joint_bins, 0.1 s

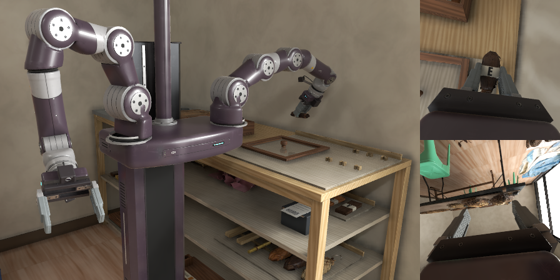R joints 79 16 49 119 -69 -62 -6, 294 -429 923, 86 -12 -50, 13 99 -2, 94. L joints 91 59 10 43 142 -71 102, -77 752 971, -58 1 -81, 2 100 -1, 39. Torso joints 696. Base. Camera 1018 -647 1277, -76 60 -25, 62 79 1

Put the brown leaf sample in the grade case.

128 128 128 128 128 128 128 255 128 128 128 128 128 128 128 84 128 128 128 129
